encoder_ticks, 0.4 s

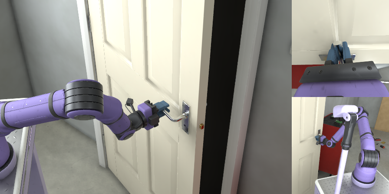R joints 24 59 38 120 -29 -67 57, 886 88 1020, 87 50 0, -8 14 99, 16. Camera 742 -1261 2306, 4 74 -67, 100 -8 -3
2324,2715,2484,3418,1719,1283,2694,16

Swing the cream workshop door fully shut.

2285,2735,2460,3331,1666,1334,2678,0
